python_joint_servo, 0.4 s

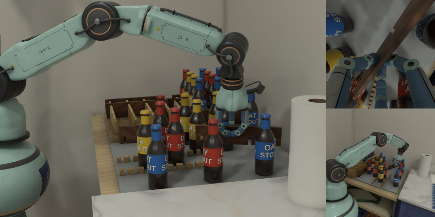R joints 24 53 52 19 73 79, 633 -198 117, 9 27 -96, -30 -91 -28, 3, tips 0 -13 146, 5 6 144, -6 5 143. Torso joints 317. Base. Camera 226 -1387 511, 17 95 -25, 98 -18 -3
arm.servo_j([0.411, 0.928, 0.906, 0.333, 1.280, 1.380])
arm.gripper.move(0.003)
arm.move_thumb(0.000, -0.013, 0.146)
arm.move_index(0.005, 0.006, 0.144)
arm.move_middle(-0.006, 0.005, 0.143)
torso.move(0.317)
base.move(0.000, 0.000, 0.000)

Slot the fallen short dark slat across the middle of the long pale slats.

arm.servo_j([0.407, 0.918, 0.891, 0.331, 1.304, 1.392])
arm.gripper.move(0.001)
arm.move_thumb(0.000, 0.006, 0.136)
arm.move_index(-0.008, -0.005, 0.134)
arm.move_middle(0.008, -0.005, 0.133)
